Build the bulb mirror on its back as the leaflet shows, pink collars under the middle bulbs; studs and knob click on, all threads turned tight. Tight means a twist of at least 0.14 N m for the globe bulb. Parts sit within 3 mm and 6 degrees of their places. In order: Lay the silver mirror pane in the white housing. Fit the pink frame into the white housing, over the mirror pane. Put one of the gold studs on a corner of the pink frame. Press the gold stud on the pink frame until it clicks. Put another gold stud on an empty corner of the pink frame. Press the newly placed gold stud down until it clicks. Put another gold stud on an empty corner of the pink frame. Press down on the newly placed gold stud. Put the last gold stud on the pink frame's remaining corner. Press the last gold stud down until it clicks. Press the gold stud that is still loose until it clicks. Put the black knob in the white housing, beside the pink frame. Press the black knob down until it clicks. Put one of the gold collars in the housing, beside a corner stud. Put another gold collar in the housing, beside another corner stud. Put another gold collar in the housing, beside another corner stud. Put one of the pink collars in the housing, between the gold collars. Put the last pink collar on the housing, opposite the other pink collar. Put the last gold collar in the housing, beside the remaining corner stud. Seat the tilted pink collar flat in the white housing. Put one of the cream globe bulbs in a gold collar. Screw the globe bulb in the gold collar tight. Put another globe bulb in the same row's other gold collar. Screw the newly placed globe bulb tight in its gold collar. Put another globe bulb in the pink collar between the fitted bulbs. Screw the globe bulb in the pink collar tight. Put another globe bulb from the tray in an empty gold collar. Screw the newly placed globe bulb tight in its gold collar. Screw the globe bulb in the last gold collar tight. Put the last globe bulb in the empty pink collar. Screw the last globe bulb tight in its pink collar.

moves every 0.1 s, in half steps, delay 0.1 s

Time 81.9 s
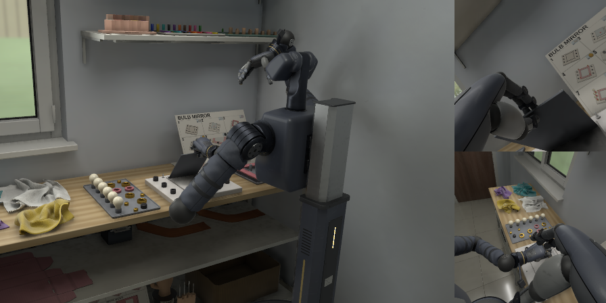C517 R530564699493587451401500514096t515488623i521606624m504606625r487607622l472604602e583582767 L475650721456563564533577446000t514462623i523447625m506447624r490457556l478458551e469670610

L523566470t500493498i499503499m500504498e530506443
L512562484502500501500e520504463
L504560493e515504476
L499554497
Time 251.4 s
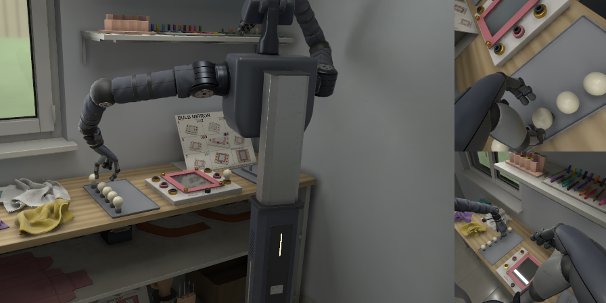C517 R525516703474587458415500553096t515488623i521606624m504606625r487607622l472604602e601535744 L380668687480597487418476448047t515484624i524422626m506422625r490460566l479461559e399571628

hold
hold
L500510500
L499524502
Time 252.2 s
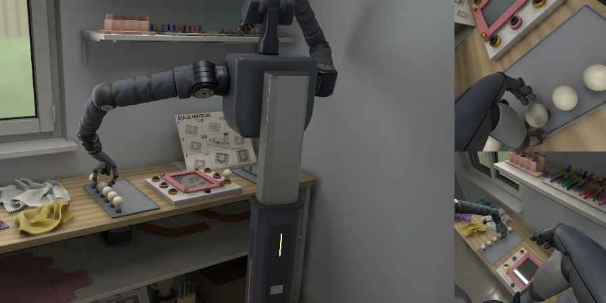C517 R525516703474587458415500553096t515488623i521606624m504606625r487607622l472604602e601535744 L379674687480597487419476447047t515484624i524422626m506422625r490460566l479461559e399574631

Lt500496500i500506500m500505500
Lt500496500m500504500
L501500498t500496500m500503500
L501496498t500494499i500503499m500503499
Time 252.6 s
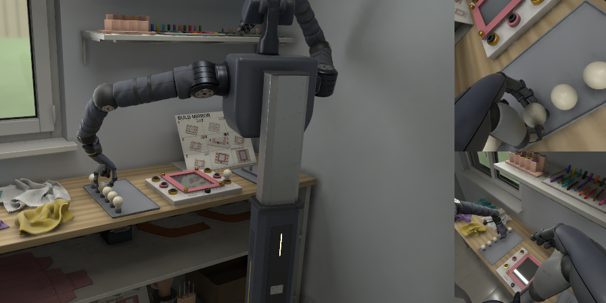C517 R525516703474587458415500553096t515488623i521606624m504606625r487607622l472604602e601535744 L379676688480597487419476447034t515479624i524430626m506430626r490460566l479461559e400575632

L500478500t501481495i499509497m500509496r500499498l500500498
L503456502500498500500t503471491i498514496m499514495r500500497
L521440515500484500500t502475492i498512497m499512496r500500497l501500497
L543436533500470500500i498513497m499512496r500500497
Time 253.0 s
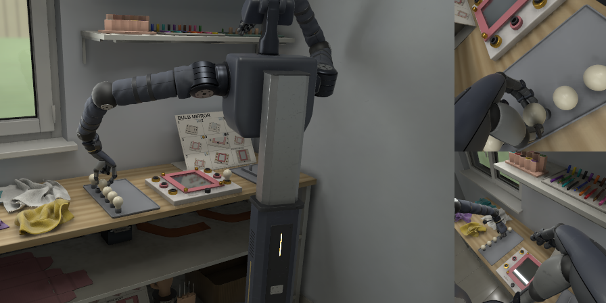C517 R524516703474587458415500553096t515488623i521606624m504606625r487607622l472604602e601535744 L379672688480597487419476446030t515476624i524432625m506431625r490460564l479461558e399572630

L566456550500456500500t502478494i499512497r500500497l501500498
L580484561500444500500t502481495i499511497m500510497r500500497l500500498
L582498565500442500500t501483496i499509498m500508498r500500497l500500498
L581500564500444500500t501489498i499506499m501506499l500500498
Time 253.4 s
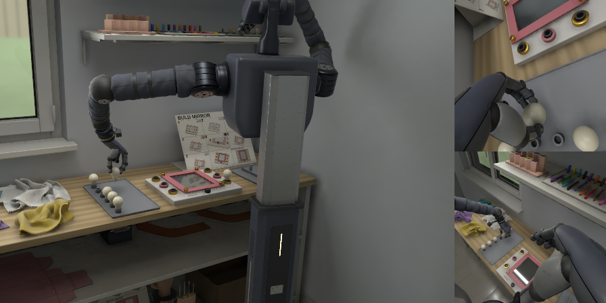C517 R525516703474587458415500553096t515488623i521606624m504606625r487607622l472604602e601535744 L392663697485597481440476424029t515476624i524432625m506431625r490460561l479461555e399567626

L578500557500444500500t501491498i499505499m501505499r500499497l500499498e499502532
L574500555500446500500t501493499i499504499m500504499l500499498
L574500555501448498500t501494499i499503499m500503499
L576500556501446498500r499498500l500499500e507532542
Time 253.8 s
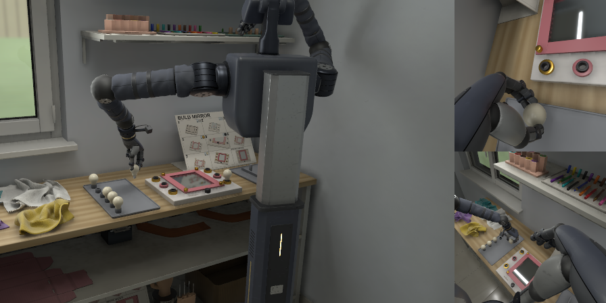C517 R525516703474587458415500553096t515488623i521606624m504606625r487607622l472604602e601535744 L410663710493597476476475406031t515478624i524432625m506431626r490459557l479460552e398568632

L578500560500442500500t500492499
L581500564500440500500t500490498i500505499m500504498l500499500
L584498566502438501500t501488497i500506499m500505498r500499499
L585500564502438501500l500500499
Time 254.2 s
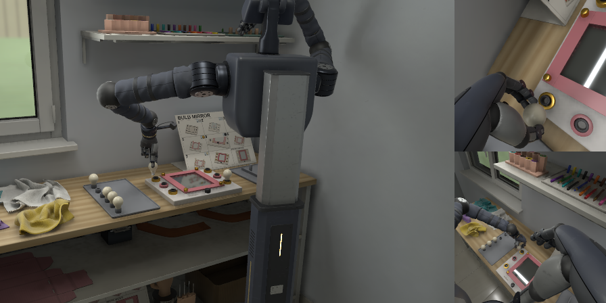C517 R525516703474587458415500553096t515488623i521606624m504606625r487607622l472604602e601535744 L428663723504597476516475404031t515478624i524432625m506431625r490458557l478459552e401576644

L586500562500438500500t501487497i499506499m500506498
L585498564500438500500t501486497i499507498e551542597
L585500564500438500500t501485497m500507498e563540600
L588500563500438500500e574540597
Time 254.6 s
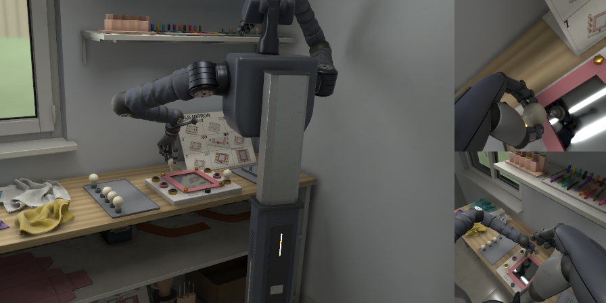C517 R525516703474587458415500553096t515488623i521606624m504606625r487607622l472604602e601535744 L447663737514597481558476422030t515477624i524432625m507431625r490457556l478459551e410586663

L588500563500440500500e583538593
L586498562500440500500r500500499e594532588
L587500561500440500500t502486497e602520586
L587500561500440500500e610510581
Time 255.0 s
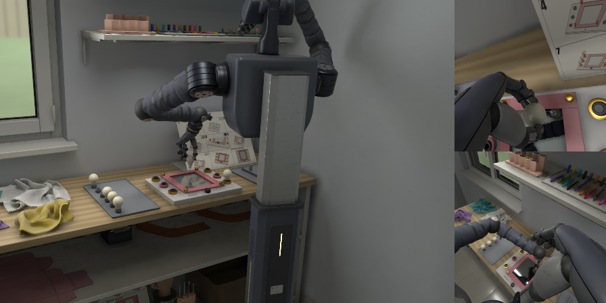C517 R525516703474587458415500553096t515488623i521606624m504606625r487607622l472604602e601535744 L466663752522597489586475456030t515477624i524432625m507431625r490457556l478459551e428595684

L577504554500446500500t502487497i498506499m499506498e607510566
L554512538500462500500e583508541
L531520519502480501500t501487497
L512512507502492501500
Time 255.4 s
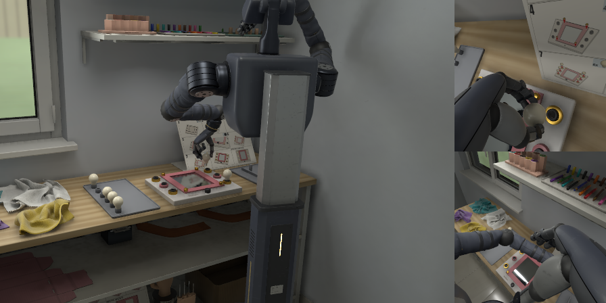C517 R525516703474587458415500553096t515488623i521606624m504606625r487607622l472604602e601535744 L483664764524597497597475492030t516477624i524432625m506431625r490457556l478459551e450597698

hold
hold
hold
L500504504
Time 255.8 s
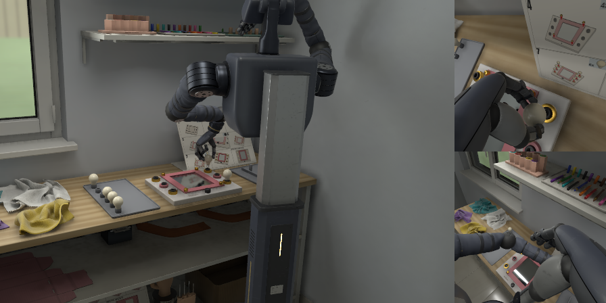C517 R525516703474587458415500553096t515488623i521606624m504606625r487607622l472604602e601535744 L484666764524597499597476496030t516477624i523432625m506431625r490457556l478459551e453597699

L499508506
L499508502
L499510497t500488497
L497512498
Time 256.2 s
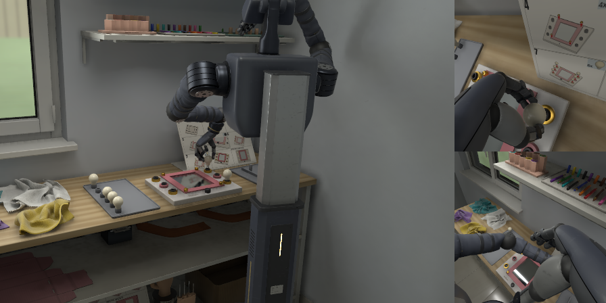C517 R525516703474587458415500553096t515488623i521606624m504606625r487607622l472604602e601535744 L484667765524597499597476496030t516477624i523432625m506431625r490457556l478459551e454597699

L496512500
L498508499
Lt501484496i499507498
Lt501483496i499508498m500507498
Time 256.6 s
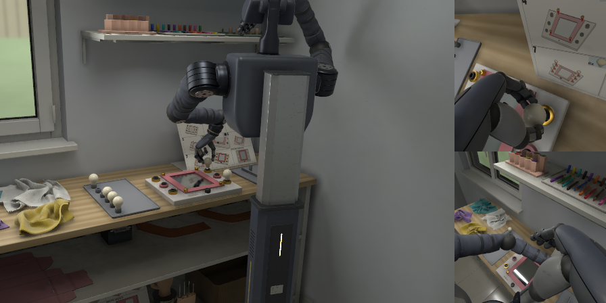C517 R525516703474587458415500553096t515488623i521606624m504606625r487607622l472604602e601535744 L484669765524597499597476495031t515478624i523432625m506432625r490457556l478459551e454598698

Lt501482496
L500502500500508500500
L501502503500546500500
L501502506500588500500e455484489
L502502504500608500500t501484496
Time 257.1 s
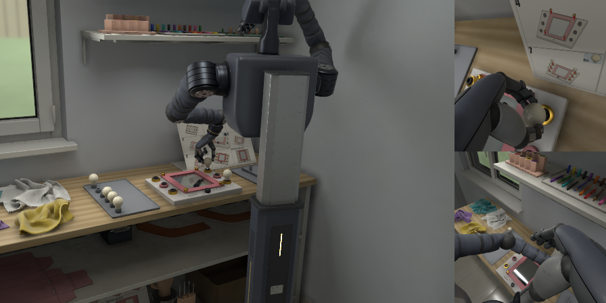C517 R525516703474587458415500553096t515488623i521606624m504606625r487607622l472604602e601535744 L484669765524597495595475481030t515477624i523432625m506432625r490457556l478459551e452598697

L502502504500614500500
L505502503500614500500t500485497i499507498m501506498e452478487
L504502500502612501500
L504502500502610501500t500486497
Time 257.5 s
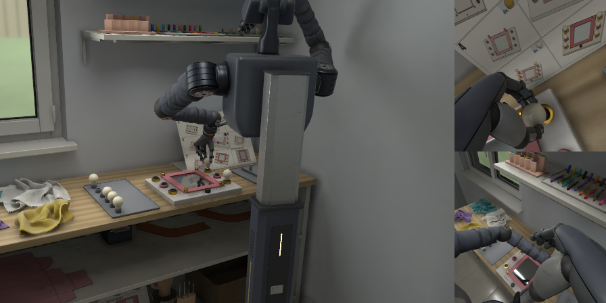C517 R525516703474587458415500553096t515488623i521606624m504606625r487607622l472604602e601535744 L484669765513597479550475417030t515477624i523432625m506432625r490457556l478459551e441594695

L504502500500608500500t500485497e476474497
L503502499501600498500e485470505
L503502499501590498500
L501502498501586498500
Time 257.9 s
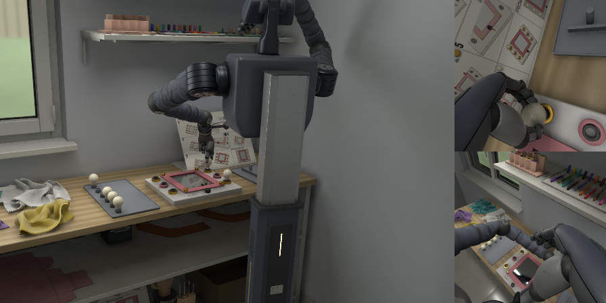C517 R525516703474587458415500553096t515488623i521606624m504606625r487607622l472604602e601535744 L484669765495597476484475404030t515477624i523432625m507431625r490457556l478459551e436588694

L501502498500586500500
L501502498500586500500
L499502497501588498500
L499502497501592498500
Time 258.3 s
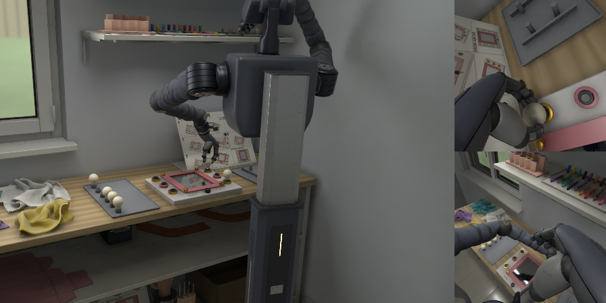C517 R525516703474587458415500553096t515488623i521606624m504606625r487607622l472604602e601535744 L485669765480597485424475440030t516477624i523431625m507431625r490457556l478459551e438588696

L499502497500596500500
L499502497500604500500e558498531
L499502497498596499500t499492498i499505499m500505499
L498502499498564499500t500499500i500501500m500501500
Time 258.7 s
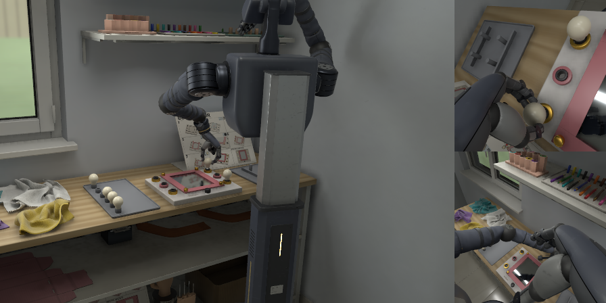C517 R525516703474587458415500553096t515488623i521606624m504606625r487607622l472604602e601535744 L485670765475597502403475506030t516476624i524431625m507431625r490457556l478459551e447590700

L497502501498516499500t500501500i500499500m500499500
L498506503500452500500t500502500i500497500m500497500
L497508505500408500500t500503500i500497500m500496500e444504473
L498504503501398498500t500503500i500497500m500496500e440496472
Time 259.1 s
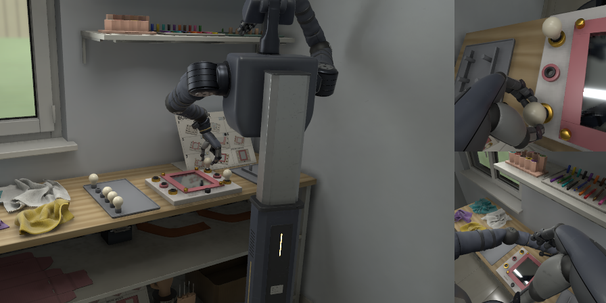C517 R525516703474587458415500553096t515488623i521606624m504606625r487607622l472604602e601535744 L485670765476597504405475517034t516478624i524429625m507429626r490457556l478459551e450590701

L501498503501402498500
L501498503500408500500i500498500m500498500r500500503l500501501
L501500503500412500500t499501500r500501504l501502505
L499500502500412500500r500502507l500501504e478518475
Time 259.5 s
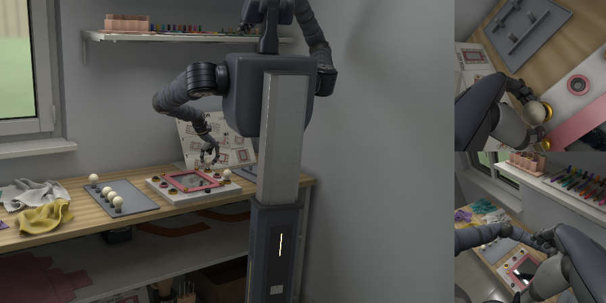C517 R524516703474587458415500553096t515488623i521606624m504606625r487607622l472604602e601535744 L484671765479597487418475448041t516481624i524426625m507425626r490457556l478459551e439589696

L499498502501410498500l500501503e490550463
L496500500500406500500r500499503l500500502e501552468
L494500501500400500500r500500502
L496500502500394500500r500500502l501500502
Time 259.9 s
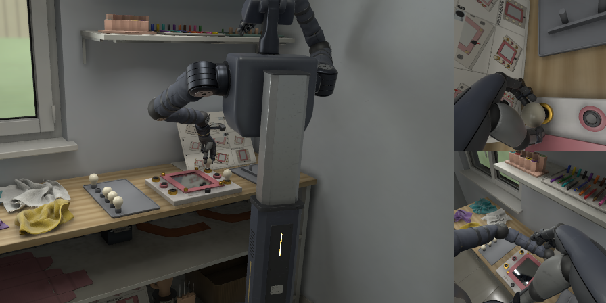C517 R525516703474587458415500553096t515488623i521606624m504606625r487607622l472604602e601535744 L484671765492597477469476408042t515482624i524425625m507424626r490459563l478461556e437596690

L497500501500392500500
L498500499499390502500r500500501l500500502
L497502498499388502500r500501501l500500502e547520515
L498500496499388502500t500497500i500504500m500504500
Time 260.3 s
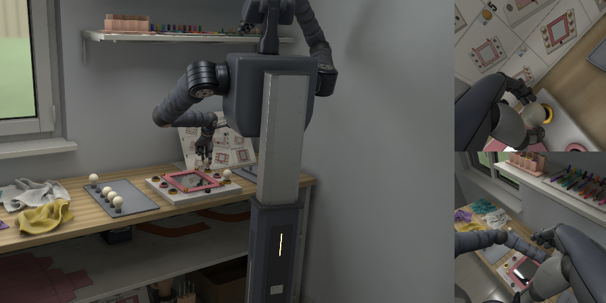C517 R525516703474587458415500553096t515488623i521606624m504606625r487607622l472604602e601535744 L484670765512597479545476414042t515482624i524425625m507424626r490459565l478461558e442602690

L498500496499388502500t500495500i500505500m500506500
L499500494500392500500i500505500m500506500e561510523
L500502496499422502500t500498500i500501500m499501499
L501500498499462502500t501487498i499505499m499505498r500500498l501500498
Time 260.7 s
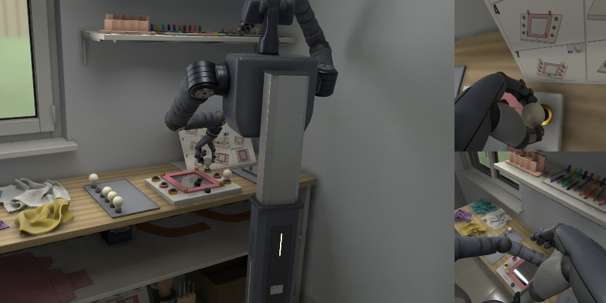C517 R525516703474587458415500553096t515488623i521606624m504606625r487607622l472604602e601535744 L484670765524597495594475476035t514479624i524430625m507430626r490460566l478461560e454605693

L500500500500524500500t503474493i499511497m499511496r500500497
L501502503500582500500t504467488i498515495m500515494r500500497l501500497
L500502504500608500500t503471490i498514496r500500497
L500500504500612500500i498515496m500515495r500500497l501500498e439480484
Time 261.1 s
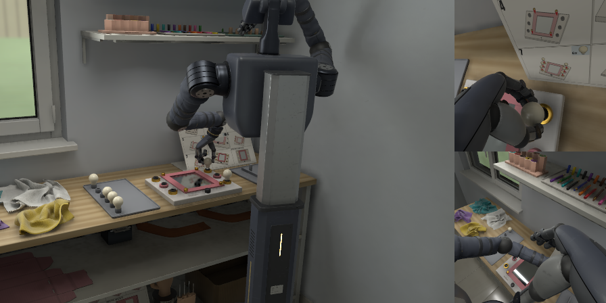C517 R525516703474587458415500553096t515488623i521606624m504606625r487607622l472604602e601535744 L484670765523597491590476465030t515476624i524431625m506431625r490460563l479461557e453605693

L500500504500612500500t502473492i499514497m499514496r500500497l500500498
L502502504500612500500t501477493i499512497m500511496r500500497l500500498
L503502502500612500500t500481495i499509498m500509497l500500498e459474494
L502502501500610500500t499486497i499506499m500506498r500499497l500499498
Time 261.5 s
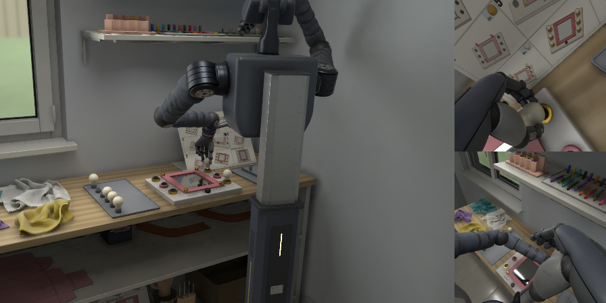C517 R525516703474587458415500553096t515488623i521606624m504606625r487607622l472604602e601535744 L484671765509597477534475409030t516477624i524432625m506432625r490460560l479460555e441601690

L503502499501604498500t499491498i499503499m500504499l500499498e479468508
L503502499501596498500t498493499i499502500m500502500l500499498
L501502498501594498500t498494499r499498499l500499499
L501500498501592498500t498490498i499504499m500504499
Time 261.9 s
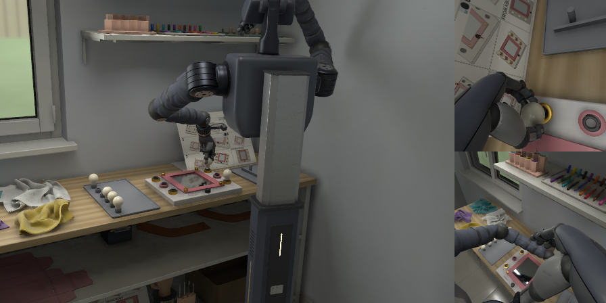C517 R525516703474587458415500553096t515488623i521606624m504606625r487607622l472604602e601535744 L485671765490597477461475411032t515478624i524431625m506431625r490459557l478459552e437595691

L500502500500590500500t499489497i499505498m500505498
L500502500500594500500t499489498
L498502499501596498500t499488498i500506499
L498500499501602498500t499481495i499509498m500509497
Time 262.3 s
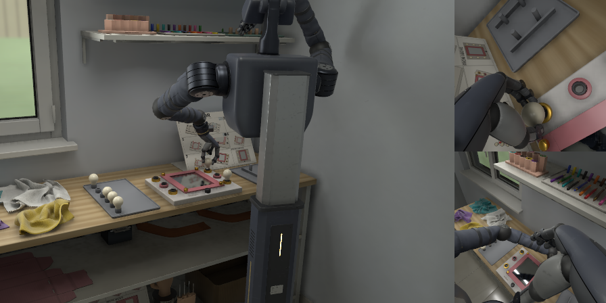C517 R525516703474587458415500553096t515488623i521606624m504606625r487607622l472604602e601535744 L484671765478597489413475457031t515477624i523431625m506431625r490458557l478459552e441594695

L499502497500608500500t499478494i499511498m500511497
L500502500500588500500t499490498i499505499m500505499
L500500500498554499500t500501500i499500500m499500500
L501500503498496499500t500503500i500498500m500498500e501494503
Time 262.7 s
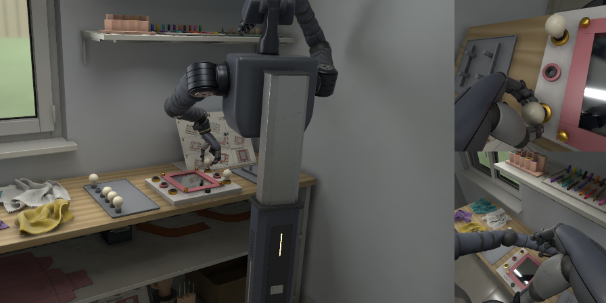C517 R525516703474587458415500553096t515488623i521606624m504606625r487607622l472604602e601535744 L484671765476597507407475525030t515476624i524431625m506431625r490458557l478459552e452593701

L500502504500434500500t500503500i500497500m500497500e456500480
L498502503500402500500t500503500i500496500m500496500
L499500502501396498500t500503500
L501498503501398498500t500502500m500497500r500501502l500500501
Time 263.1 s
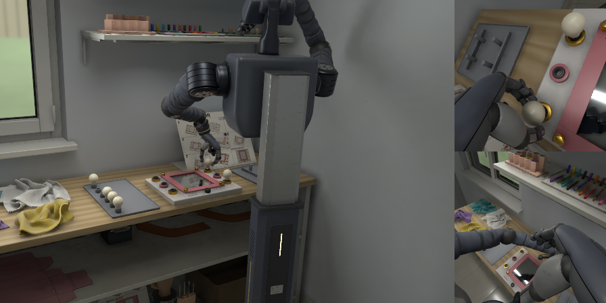C517 R525516703474587458415500553096t515488623i521606624m504606625r487607622l472604602e601535744 L484671765475597497404475492038t516480624i524427625m506427625r490458557l478459552e447594698

L501498503501404498500i500499500l500500503
L501500503500406500500i500499500r500501506l500501503e478520470
L499500502500406500500r500501505l501502505
L496500502500406500500r500500503
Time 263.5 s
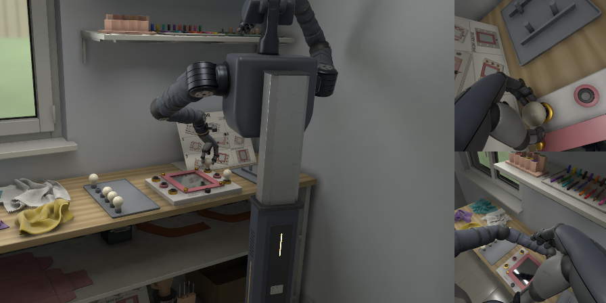C517 R525516703474587458415500553096t515488623i521606624m504606625r487607622l472604602e601535744 L484671765483597482434476429042t515482624i524425625m506425625r490459560l478459554e438596691

L496500502500404500500r500500502
L496502500500398500500r500500502l500500502
L497500501500392500500r500500502
L498500499500390500500r500500502
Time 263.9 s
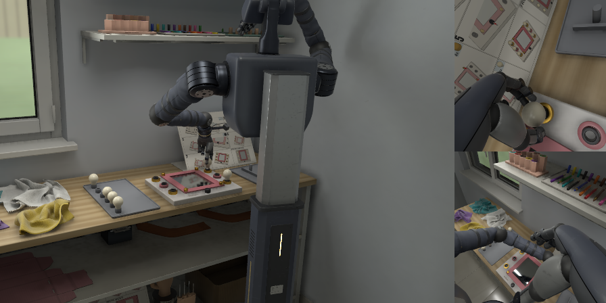C517 R525516703474587458415500553096t515488623i521606624m504606625r487607622l472604602e601535744 L484671765500597476499476403042t515482624i524425625m506424625r490459564l478461558e439600688

L497500498500388500500l501500501e544522513
L497500498499388502500
L498500496499388502500t500495500i500505500m500505500
L499500494499388502500
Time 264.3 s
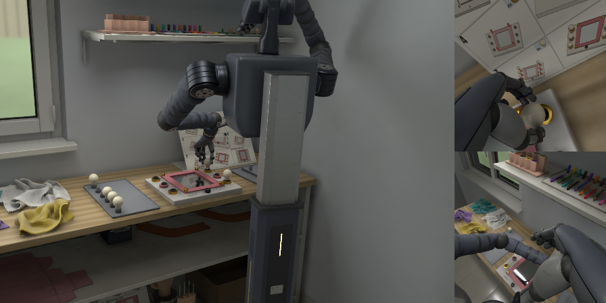C517 R525516703474587458415500553096t515488623i521606624m504606625r487607622l472604602e601535744 L484671765517597482564476427042t515482624i524425625m506424625r490459566l479461559e448606690

L499502494497408501500i500505500m500505500e554504519
L499502497498444499500t500496499i500501499m500501499
L498500499500474500500t501485497i499506499m500505498r500500498l500500498
Lt503473492i498511497m500511496r500500497
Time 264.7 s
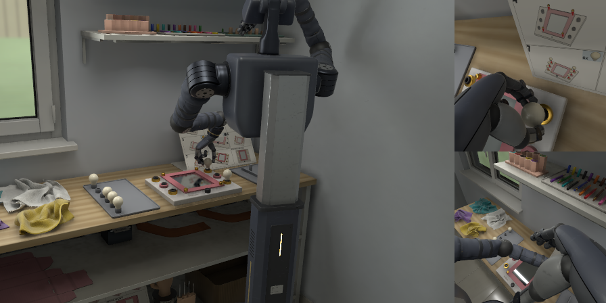C517 R525516703474587458415500553096t515488623i521606624m504606625r487607622l472604602e601535744 L484671765524597498597475492034t515479624i524430625m506430625r490459566l479461560e458608693

L498500499499498502500t504467489i498515496m500515495l501500497
Lt504469489r500500497
Lt504468489i498516495m499516494r500500497l501499498
L497500501500526500500t503473491i498514496m499514495l500500498
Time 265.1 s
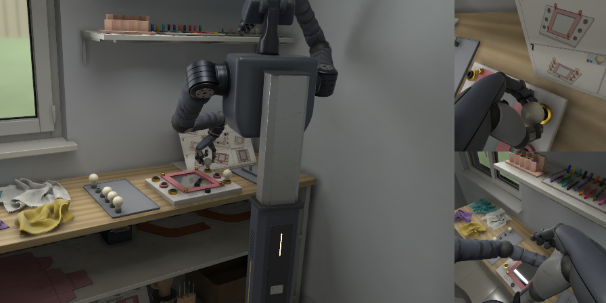C517 R525516703474587458415500553096t515488623i521606624m504606625r487607622l472604602e601535744 L484671765524597499597476496030t515476624i524431625m506431625r490460563l479461557e459608694

L498500503500570500500t502476493i499512497m499511496r500500497l500500498
L500500504500600500500t501480495i499509498m500509497l500500498
L500500504500612500500t501484496i499508498m500507498r500499497l500499498e435482484
L501500503500614500500t500487497i499506498m501505498l500499498
